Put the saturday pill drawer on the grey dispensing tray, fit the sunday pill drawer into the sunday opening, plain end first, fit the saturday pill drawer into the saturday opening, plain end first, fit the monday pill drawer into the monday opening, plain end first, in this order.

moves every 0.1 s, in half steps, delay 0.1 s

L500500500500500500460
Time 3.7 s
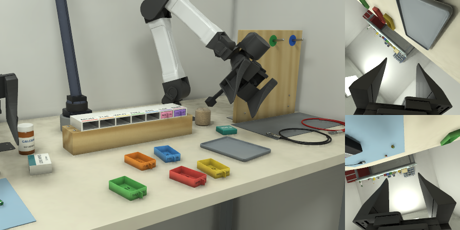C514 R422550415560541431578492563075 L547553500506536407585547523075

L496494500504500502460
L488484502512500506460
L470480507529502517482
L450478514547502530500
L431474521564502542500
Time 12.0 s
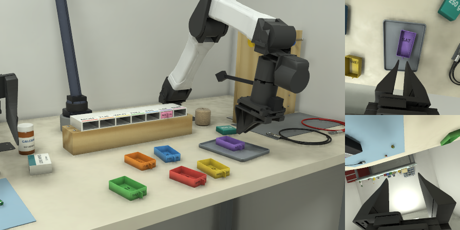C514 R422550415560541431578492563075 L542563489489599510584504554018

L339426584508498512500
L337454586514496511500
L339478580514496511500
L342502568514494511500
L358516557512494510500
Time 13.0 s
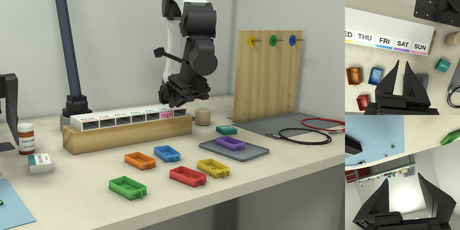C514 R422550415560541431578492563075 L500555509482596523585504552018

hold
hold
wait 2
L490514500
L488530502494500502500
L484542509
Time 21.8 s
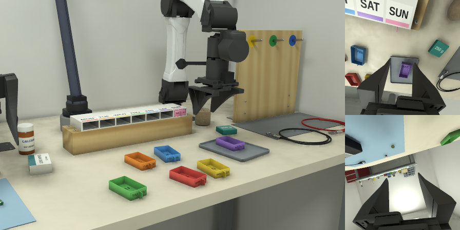C514 R422550415560541431578492563075 L523560508500600496584502554058

L607548422444504454500
L593534429448504458500
L576518441459502465500
L558504454
hold
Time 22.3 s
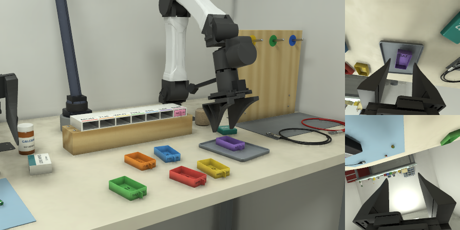C514 R422550415560541431578492563075 L536569500517595473585500553058

hold
hold
hold
L510496502496500494500
hold
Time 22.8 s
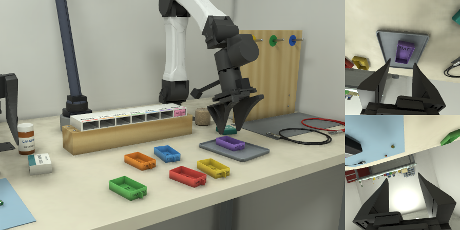C514 R422550415560541431578492563075 L539568496521592467585499552058

hold
L504522498500500500500
L502544492502502506500
L504558488
L506568488
L506566492
L504550496
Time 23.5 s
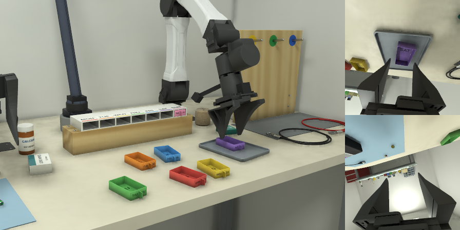C514 R422550415560541431578492563075 L540572494520592467585499552058

hold
hold
hold
L504514500500500502500
L502514502
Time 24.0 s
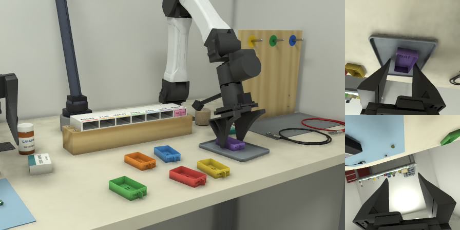C514 R422550415560541431578492563075 L540577494520592467586500552058

hold
L500514504502500504475
hold
hold
hold
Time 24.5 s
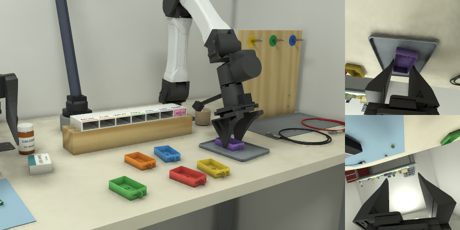C514 R422550415560541431578492563075 L540577494520593468586500552039

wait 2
L506466498498498498490
L502426494494498494500
L470402497498498496500
L430386501500502498500
L388392510504504504500
L351418527514506509500
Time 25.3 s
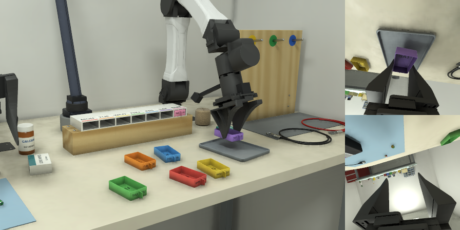C514 R422550415560541431578492563075 L537568492521591465586500551039

L332448550525504515500
L336468566529500517500
L365490573526496513500
L401508572
L440514558512490504500
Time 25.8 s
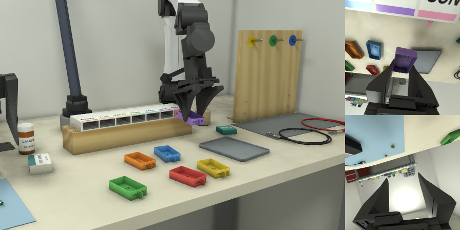C514 R422550415560541431578492563075 L511560496511595472590502544039

hold
hold
hold
hold
hold
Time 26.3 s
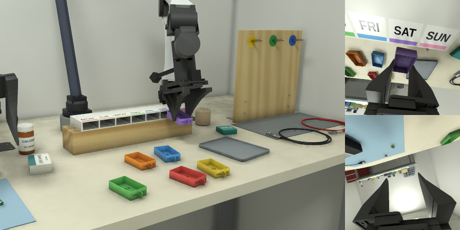C514 R422550415560541431578492563075 L506562502510597477588502547039

hold
L493504520504498498500
L487506532506498498500
L481506539
L479508539
L479514523502496498500
L478522503500496498500
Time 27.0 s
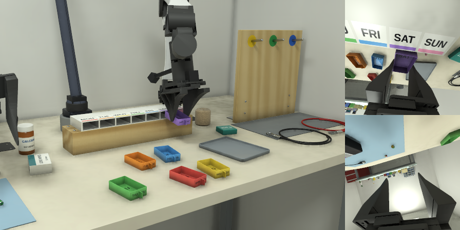C514 R422550415560541431578492563075 L504563504510597478588501547039

L480526495
L478524495
L480516499496496500500
L484506503492494498500
L488504506490494498500
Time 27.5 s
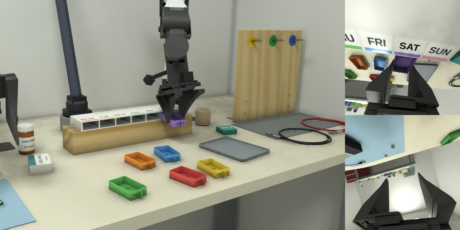C514 R422550415560541431578492563075 L501564504511596476588501547039

L486504509490492496500
L487504517492492498500
L487504522496492498500
L487506532502492498500
L487508538
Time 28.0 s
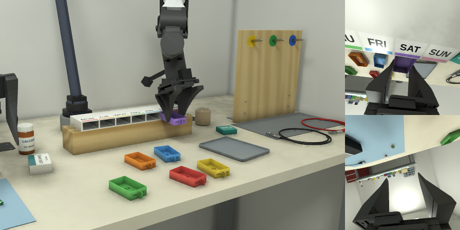C514 R422550415560541431578492563075 L501563504516594471587501550039

L487510538
L489510534508496502500
hold
hold
hold
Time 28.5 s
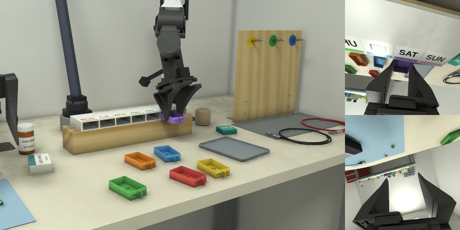C514 R422550415560541431578492563075 L500563506517594470585501552039

hold
L493506528504498496500
L493504532498496494500
L493502532498494494500
hold
hold
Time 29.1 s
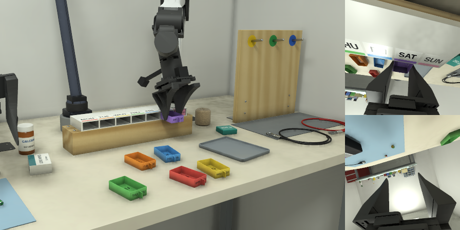C514 R422550415560541431578492563075 L499563508518593469585501552039

hold
L503506514502496496515
hold
L503506514
hold
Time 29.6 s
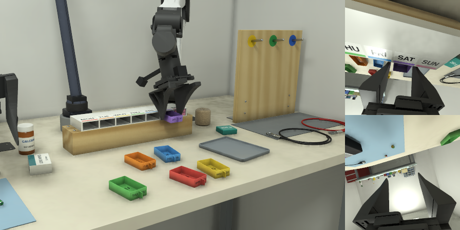C514 R422550415560541431578492563075 L499563509519593469584501554054

L504502508504500500500
L506498496510502506500
L509492480519506515500
L517490465533506529500
L522488449545506538500
L526488445552508546500
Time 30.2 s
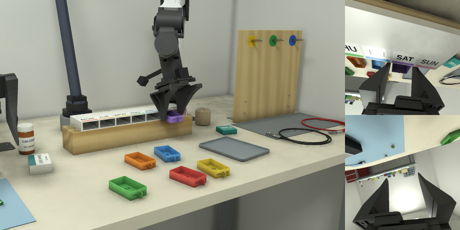C514 R422550415560541431578492563075 L500564508517595475584499555054

L524494455556510550500
L519498475554510546500
L512498492546510540500
L502494506535508531500
hold
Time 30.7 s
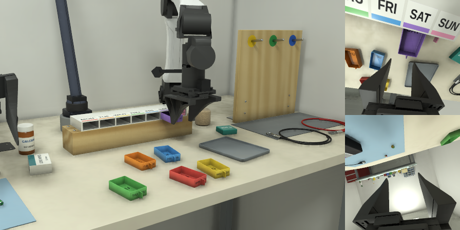C514 R422550415560541431578492563075 L507563497497600499583503555054

L492490512
hold
L496494504504502508464
hold
hold
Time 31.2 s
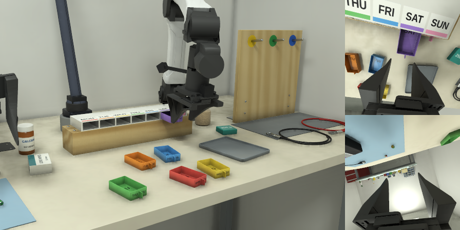C514 R422550415560541431578492563075 L506562499489599508585505553047

hold
L498498500
L486500513500498500500
L471502529498496500500
L458504544496498500500
L446504558
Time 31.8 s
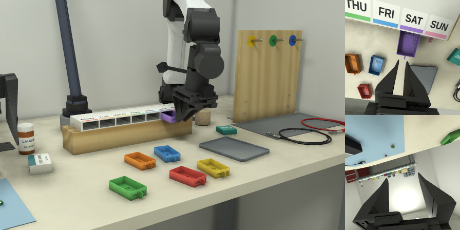C514 R422550415560541431578492563075 L505563500489599509585505553018

L442500556
L444500556496498502500
L454502546
L463504533496496502500
L475502519
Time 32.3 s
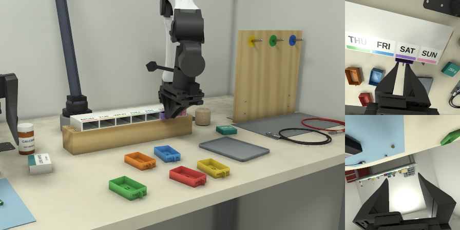C514 R422550415560541431578492563075 L497563510489599509585505552018

hold
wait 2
L490500504
hold
hold
L504480488500500504540
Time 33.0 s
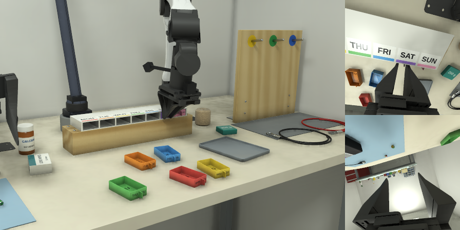C514 R422550415560541431578492563075 L496564511489599507584505553018

L517460469
L532442441498494496500
L543430406492490488500
L539450374481488481500
L531476357475488473500
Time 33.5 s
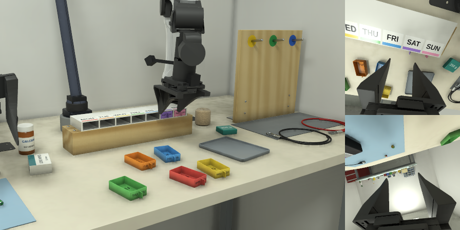C514 R422550415560541431578492563075 L499556501491600501583507555058

L526502339469486469500
L526520325465486465500
L525530307461484463500
L530532295455482462500
L532534289453478462500
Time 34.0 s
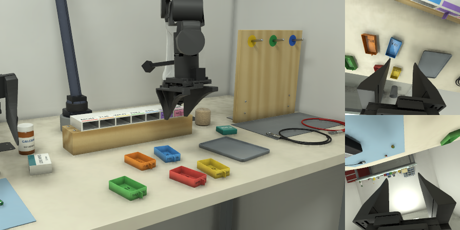C514 R422550415560541431578492563075 L502557479505599489581503558058

L530538289451478462500
L528538295453478462500
L525538305455478464500
L524532331459480469500
L521524365465484475500
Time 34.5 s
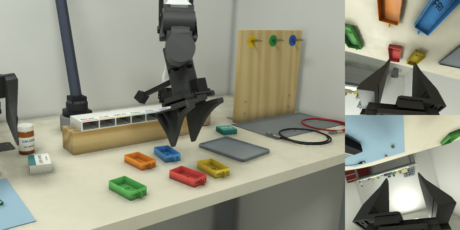C514 R422550415560541431578492563075 L506563449524592469576502565058

L519514405473486481500
hold
hold
hold
hold
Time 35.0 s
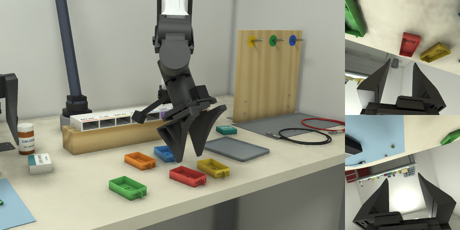C514 R422550415560541431578492563075 L509565437534586461573503569058

hold
hold
L510538502504496498500
L521568519510492498500
L523592527512492498500
L525608535516490497500
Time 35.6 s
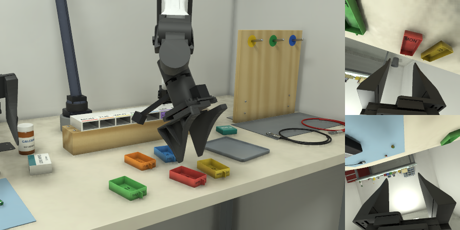C514 R422550415560541431578492563075 L510567437535585461572503570058

L519604531
L519580515
L518554501502494498500
hold
hold
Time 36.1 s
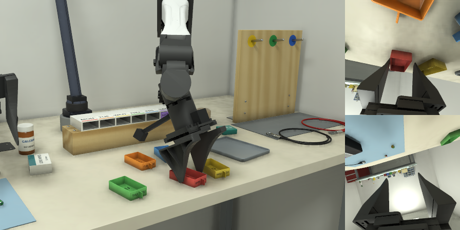C514 R422550415560541431578492563075 L511578441535588467571498571058

L514528493498496498475
hold
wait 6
L508480502498496498490
L498436504496498496500
L475400515494502498500
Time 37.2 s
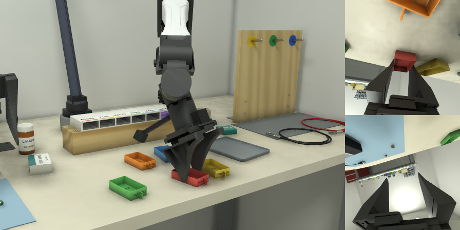C514 R422550415560541431578492563075 L511578440535587466571499571039

L447376530496504498500
L416380553500506500500
L383400572506510504500
L357432587510512508500
L349462596516512509500
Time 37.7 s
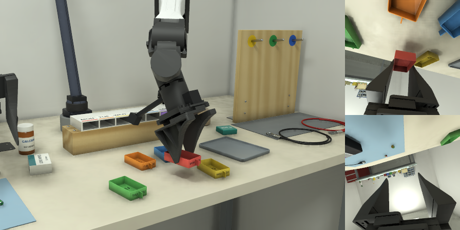C514 R422550415560541431578492563075 L504566444534587464573500568039

L349468592514510511500
L351462584513508514500
L351454578509508516500
L353452577507506516500
L359464577509506514500
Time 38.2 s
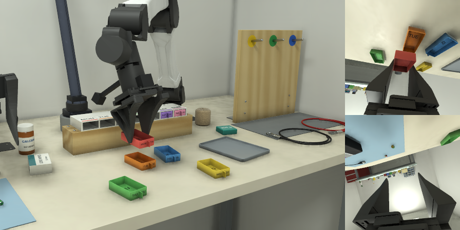C514 R422550415560541431578492563075 L479562456527591468579498561039

L369480577510504510500
L398490570504502508500
L432494557498498506500
L463496539
L485494527
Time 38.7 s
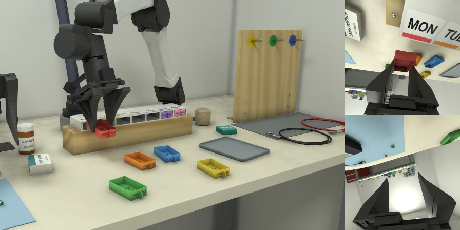C514 R422550415560541431578492563075 L457560467521593470583499556039

hold
hold
hold
hold
hold
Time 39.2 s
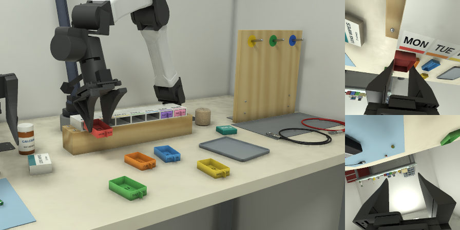C514 R422550415560541431578492563075 L456561470521593471582499558039

L492488504492498502500
L488490510
L485494517
L483496519492498502500
L487498519
L495500514
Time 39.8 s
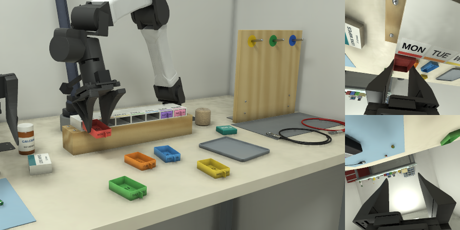C514 R422550415560541431578492563075 L454562473521593471582499558039

L500502512
L501502514
L497498514492500500500
L492494512490502500500
L490494512490504496500
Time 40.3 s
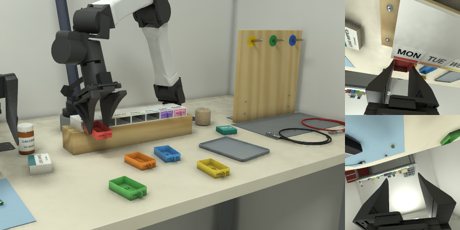C514 R422550415560541431578492563075 L455563474521593469581501558039

L489492514490504496500
L489492514490504494500
L488492512490504494500
L488492512490504496500
L490490512490504496500
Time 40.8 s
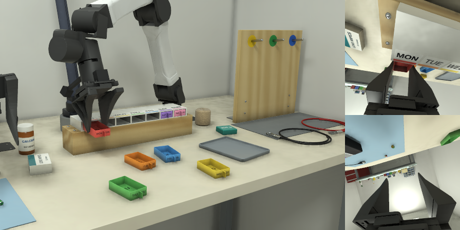C514 R422550415560541431578492563075 L453563476523591465583501556039

L492492508
L494492506
hold
hold
hold
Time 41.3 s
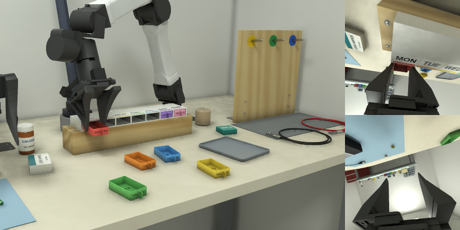C514 R422550415560541431578492563075 L453562476524590463584501555039

L498488500492504498500
L500484498490508494500
L500482498488510492500
L500482498486510491500
L500482496
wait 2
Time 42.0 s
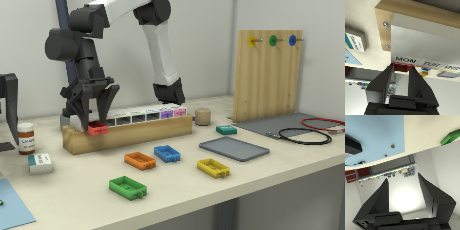C514 R422550415560541431578492563075 L453562477525588460585500553039

L502484496492504498515
hold
hold
L500486498
L502488498496502500500
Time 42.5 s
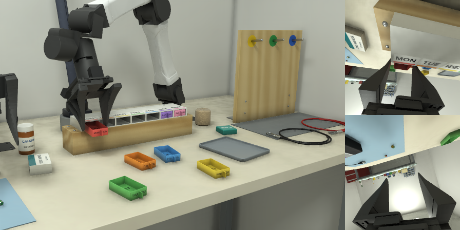C514 R422550415560541431578492563075 L453562476526587458586499552054

L510496494510500506500
L518504487529498515500
L527508473545498528500
L535508459562498540500
L538514453572500547500
L537516465576506551500
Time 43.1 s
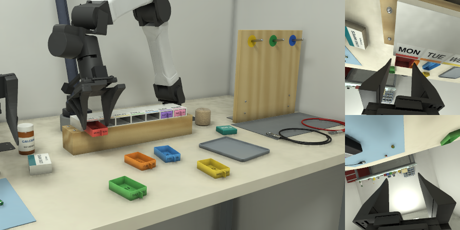C514 R422550415560541431578492563075 L456561470518593469584502555054

L527512483572510547500
L516508501562512542500
hold
L499500528535510521500
hold
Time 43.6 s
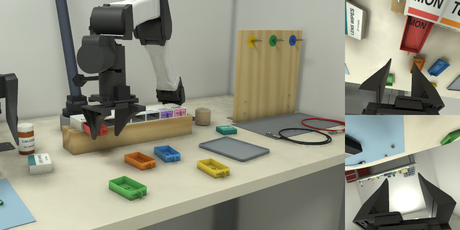C514 R422550415560541431578492563075 L462563462498600495583505555054

hold
L495502514510504506464
hold
hold
hold
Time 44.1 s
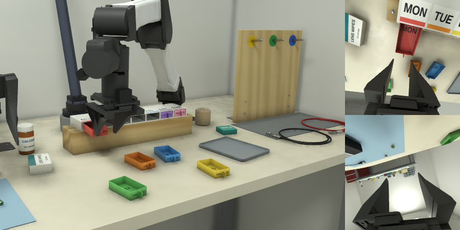C514 R422550415560541431578492563075 L462562465493600503585504553031

L496506502
L484500505496498502500
L470494509488496502500
L459494526
L450492544490496504500
L440480552490500504500
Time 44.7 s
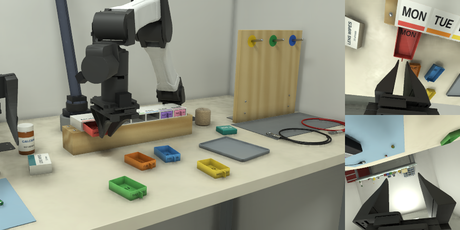C514 R422550415560541431578492563075 L460564468494600504584503554018

L438478554490500506500
L444482556494500506500
L450490556
L458492548500498506500
L465490533
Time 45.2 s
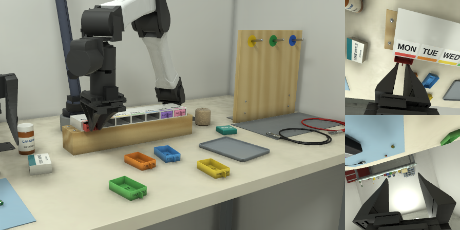C514 R422550415560541431578492563075 L452563477493600503585504552018

L473486519
hold
hold
hold
hold
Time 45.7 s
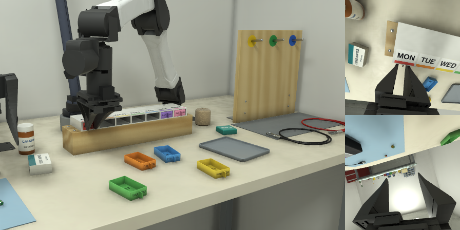C514 R422550415560541431578492563075 L450563480493600502585505553018

hold
L506482496502500502532
L521472481504500502500
L537434467494500502500
L548400450478500503500
L554404442456500508500
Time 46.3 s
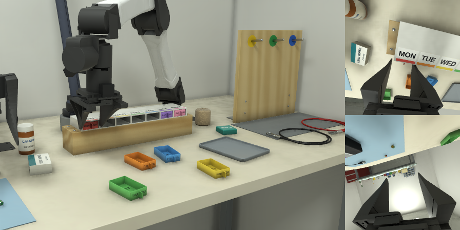C514 R422550415560541431578492563075 L451559477492600500584507554050

L554418440438500512500
L546420442425502521500
L532422441417504527500
L520432435421504527500
L509446432433506522500
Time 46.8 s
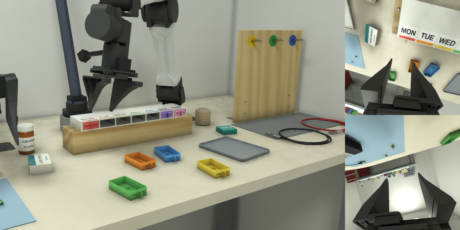C514 R422550415560541431578492563075 L459548472486597478582523551050

L500462442449506518500
hold
L495478470
hold
hold
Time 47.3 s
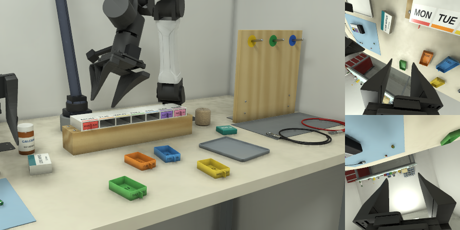C514 R422550415560541431578492563075 L460543465479586454580542542050

hold
hold
hold
hold
hold
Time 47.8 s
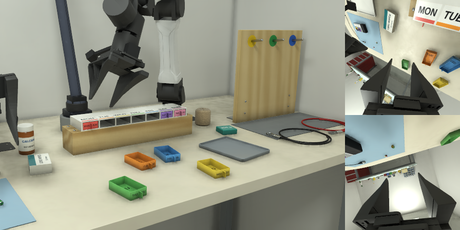C514 R422550415560541431578492563075 L460543463478585452580544540050

hold
hold
hold
hold
hold
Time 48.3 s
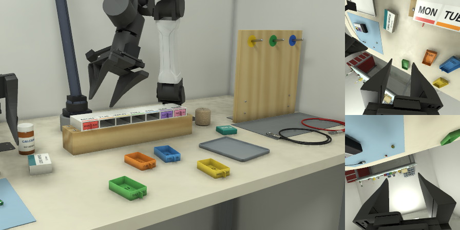C514 R422550415560541431578492563075 L460543463478585452580544540050

done
